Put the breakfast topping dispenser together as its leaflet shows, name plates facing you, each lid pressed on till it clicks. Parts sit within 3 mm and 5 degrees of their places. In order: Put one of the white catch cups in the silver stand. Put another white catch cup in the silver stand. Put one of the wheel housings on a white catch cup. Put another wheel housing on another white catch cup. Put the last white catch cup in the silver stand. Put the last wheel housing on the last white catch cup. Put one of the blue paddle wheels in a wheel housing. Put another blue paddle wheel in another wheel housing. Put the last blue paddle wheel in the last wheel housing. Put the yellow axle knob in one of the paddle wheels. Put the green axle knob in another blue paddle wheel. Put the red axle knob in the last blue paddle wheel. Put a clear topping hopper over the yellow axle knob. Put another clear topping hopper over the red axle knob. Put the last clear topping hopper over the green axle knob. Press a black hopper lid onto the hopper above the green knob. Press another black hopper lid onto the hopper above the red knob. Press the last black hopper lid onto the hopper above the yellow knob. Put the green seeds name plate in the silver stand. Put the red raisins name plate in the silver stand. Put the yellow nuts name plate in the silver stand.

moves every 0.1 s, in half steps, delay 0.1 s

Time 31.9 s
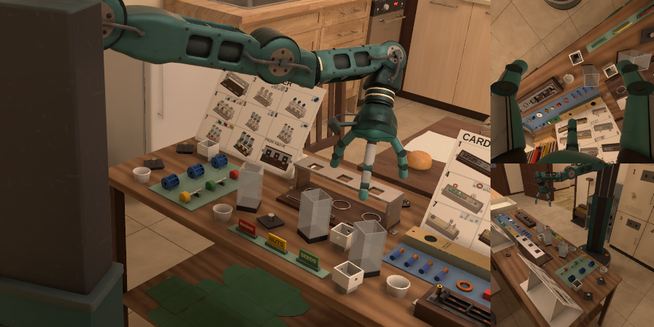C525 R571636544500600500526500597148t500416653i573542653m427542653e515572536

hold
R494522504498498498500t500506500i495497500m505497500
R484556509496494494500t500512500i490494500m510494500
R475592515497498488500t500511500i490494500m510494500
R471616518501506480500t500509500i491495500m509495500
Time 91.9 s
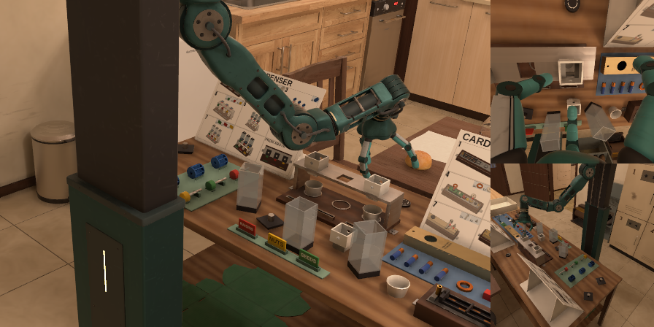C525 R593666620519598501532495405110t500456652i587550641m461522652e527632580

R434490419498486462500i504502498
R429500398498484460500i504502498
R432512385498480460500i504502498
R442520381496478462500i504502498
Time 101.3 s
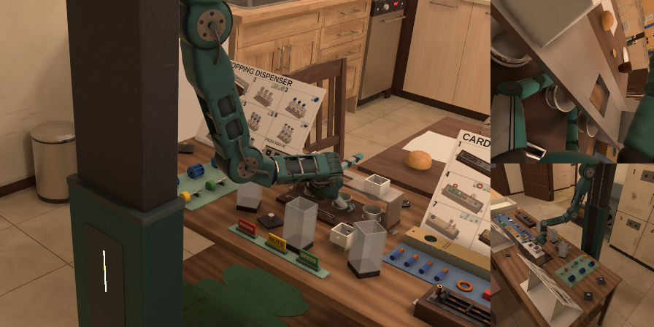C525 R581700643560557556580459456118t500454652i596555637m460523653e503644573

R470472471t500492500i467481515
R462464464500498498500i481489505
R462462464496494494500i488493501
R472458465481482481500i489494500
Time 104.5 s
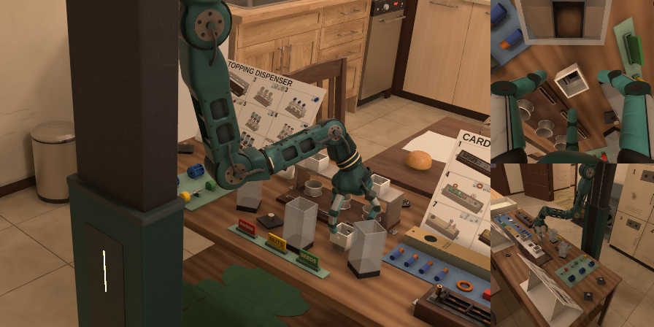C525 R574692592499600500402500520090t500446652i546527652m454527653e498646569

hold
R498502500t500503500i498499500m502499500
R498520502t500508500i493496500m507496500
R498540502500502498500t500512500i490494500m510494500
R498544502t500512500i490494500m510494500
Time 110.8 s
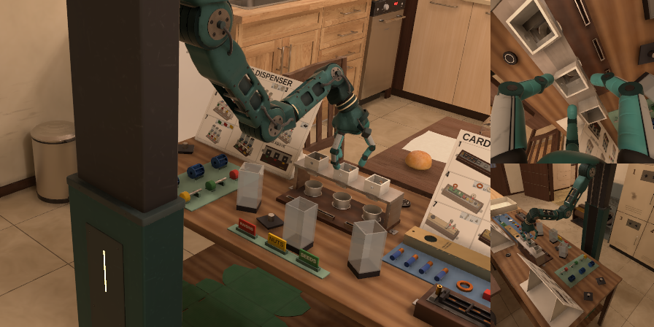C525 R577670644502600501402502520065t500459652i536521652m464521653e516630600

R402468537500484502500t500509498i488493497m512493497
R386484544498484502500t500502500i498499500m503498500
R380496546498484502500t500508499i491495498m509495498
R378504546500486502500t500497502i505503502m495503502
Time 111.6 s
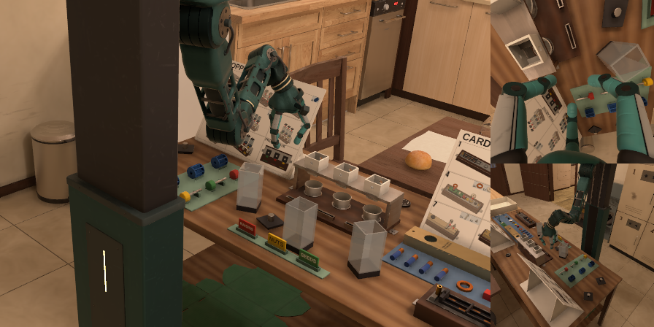C525 R530668662501600501400501499059t500462652i533519653m467519652e493636604

R380520544500486502500
R382522544500486502500
R382524544500484500500
R384528544500484500500
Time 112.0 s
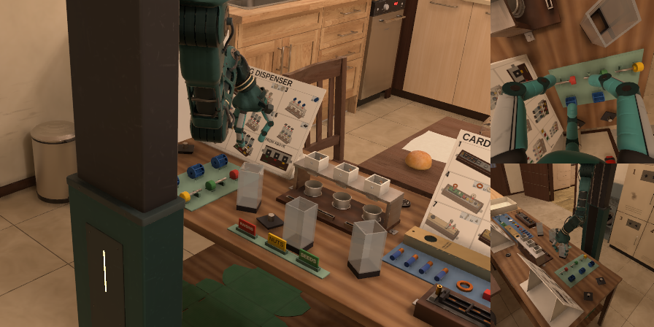C525 R505673672501600501401501489060t500462652i533519653m467519652e483635607

R384532544500484502500
R386540542500484502500
R390548540500484502500
R406558533500486502500
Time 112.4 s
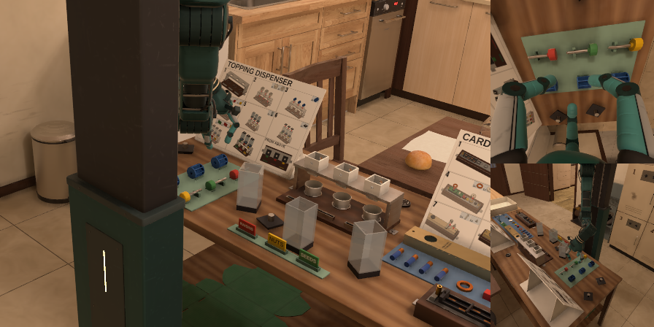C525 R481681681501600500403501477060t500462652i533519653m467519652e473632612

R427564526500486502500
R459560514500490502500
R484550505502494500500
R498528502
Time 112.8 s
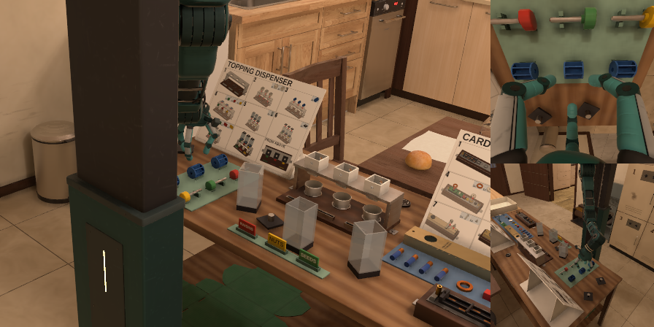C525 R471693685501600500405501470060t500462652i533519653m467519652e468628615

R500512500
R500500500500500502500
hold
hold
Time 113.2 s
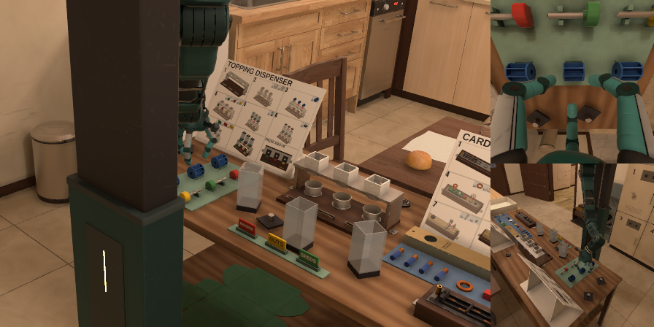C525 R471695684500600500405500470060t500462652i533519653m467519652e468628615

R502514496
R502528494500498500500
R500532494
R500526498
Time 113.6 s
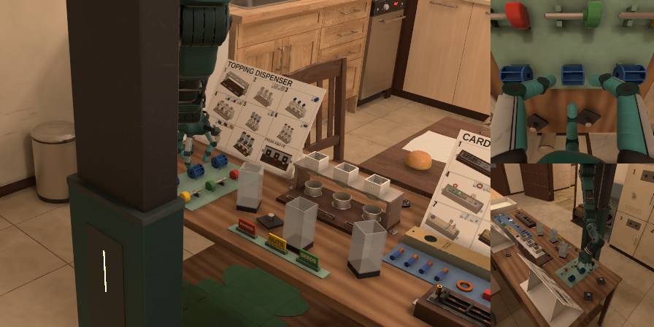C525 R471699684500600500405500469060t500462652i533519653m467519652e468629615

R500516500
hold
hold
R500500500
hold
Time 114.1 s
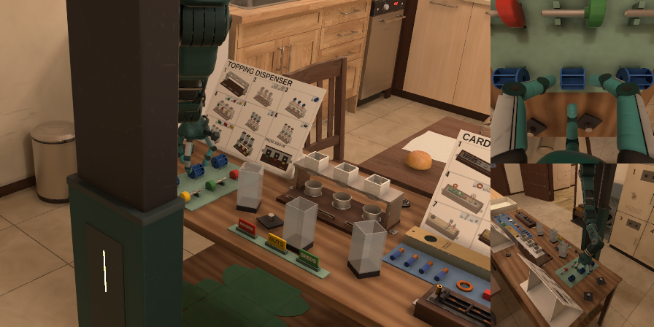C525 R471701684500600500405500469060t500462652i533519653m467519652e468628615

hold
Rt500509500i493496500
hold
Ri493496500
Ri495497500
Rt500503500i492495499
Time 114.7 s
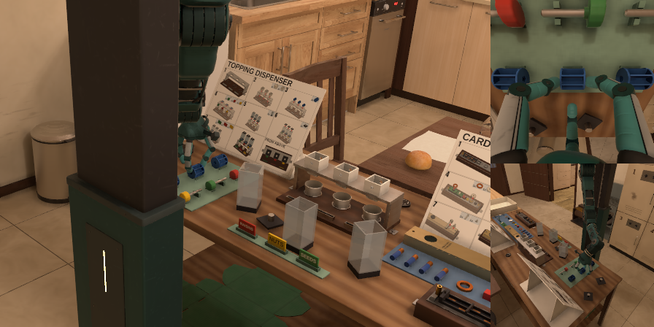C525 R471701684500600500405500469051t500469653i528516653m467519652e468628616

Rt500504500i492495499
Rt500505499i491495498
Rt500507498i490494497
Rt500508497i489493496
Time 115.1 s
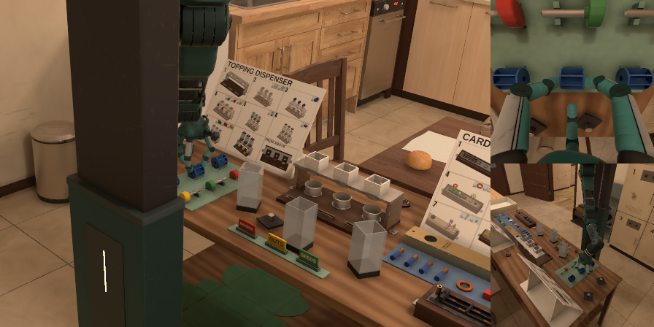C525 R471701684500600500405500469049t500469653i526515654m467519652e468628616

Rt500509496
hold
hold
hold
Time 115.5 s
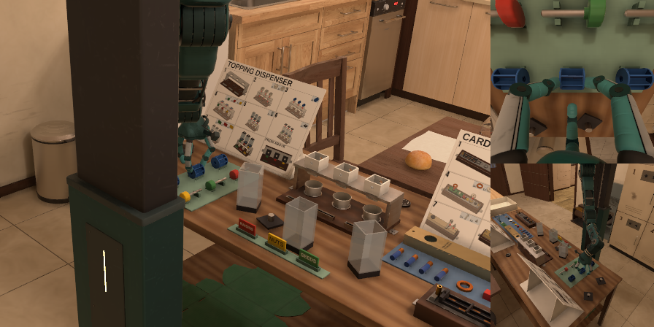C525 R471701684500600500405500469049t500470652i526515654m467519652e468628616

R500490500e500490500
R500474500e500474500
R500458500e500462498
R500450498e500460498
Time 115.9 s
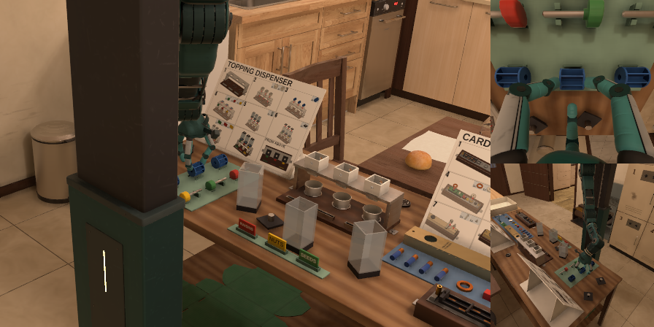C525 R471698684500600500405500469049t500470652i526515654m467519652e468624615

R500450498e500460498
R500460500e500458500
R500476500e500462504
hold
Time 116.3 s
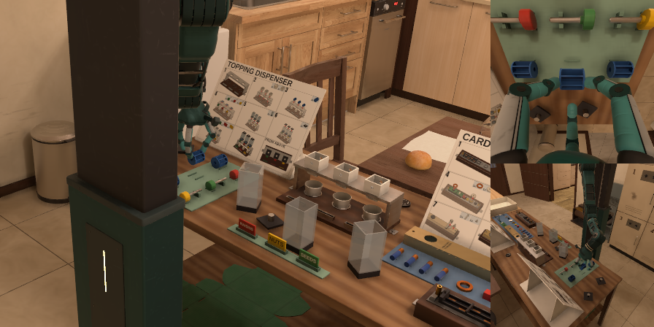C525 R471688684500600500405500469049t500470652i526515654m467519652e468615615

hold
hold
hold
hold
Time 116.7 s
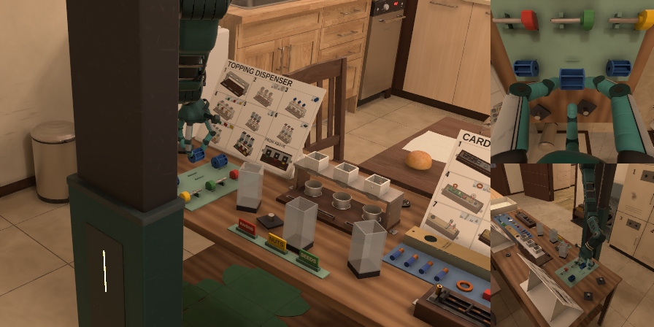C525 R471688684500600500405500469049t500470652i526515654m467519652e468615615

R529492486
R563484475
R590476461
R604468455
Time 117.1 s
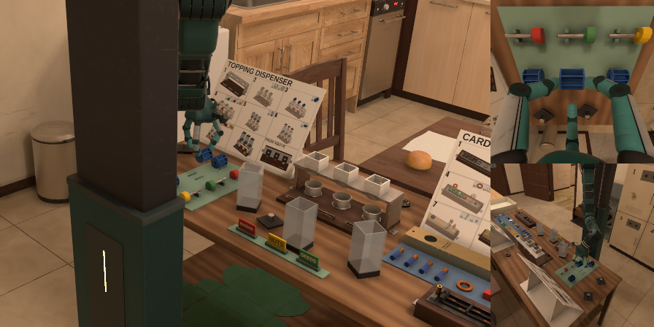C525 R482685679500600500405500469049t500470652i526515654m467519652e474621608

R610466450
R610464452
R608464452
R608462452
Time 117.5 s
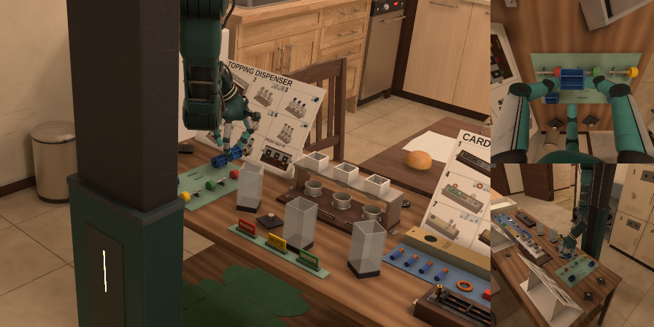C525 R504678669500600500405500469049t500470652i526515654m467519652e483627598

R608462452
R610462454
R610464454
R610464452
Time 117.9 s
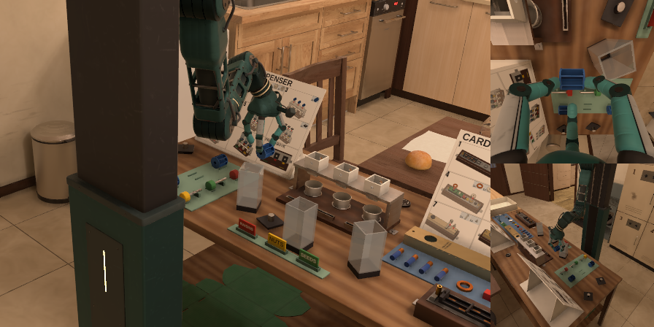C525 R527670659500600500405500469049t500470652i526515654m467519652e490629592

R610466452
R610466454
R610468454
R612468452
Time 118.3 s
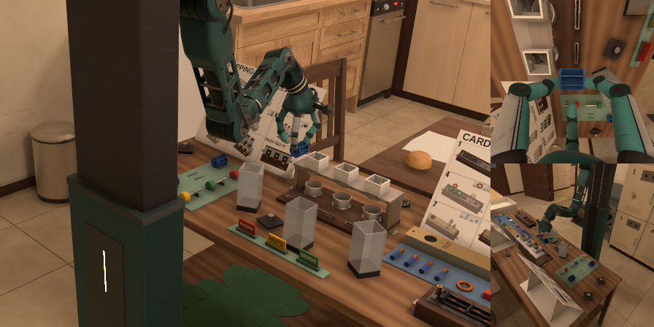C525 R550663649500600500405500469049t500470652i526515654m467519652e500627591

R612472452
R612474452
R612480452
R612486452
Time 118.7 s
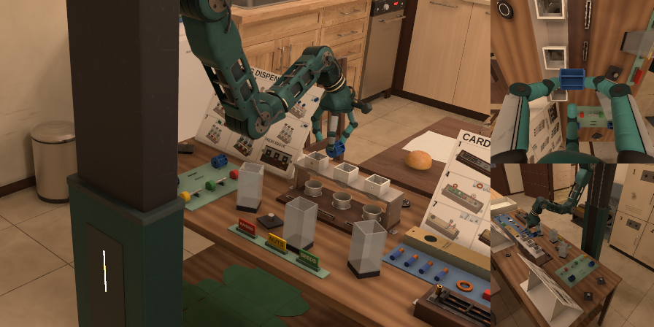C525 R573658638500600500405500469049t500470652i526515654m467519652e512623591

R608498454
R600510459
R574528468
R547542480
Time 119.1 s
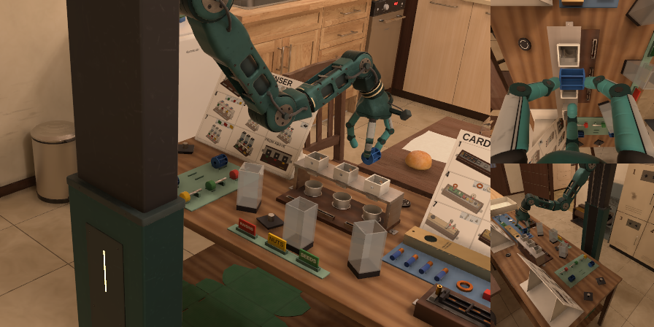C525 R594660630499600500405499469049t500470652i526515654m467519652e524618590

R520546491
R506538500
R498524502
hold
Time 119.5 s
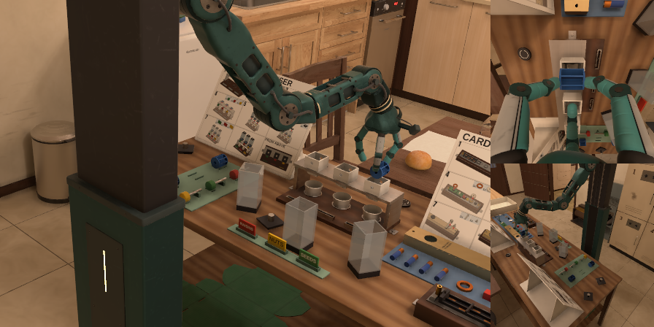C525 R597667629500600500405500469049t500470652i526515654m467519652e524618589

hold
hold
R500500498498498502500
R500504498496496502500
R500512500
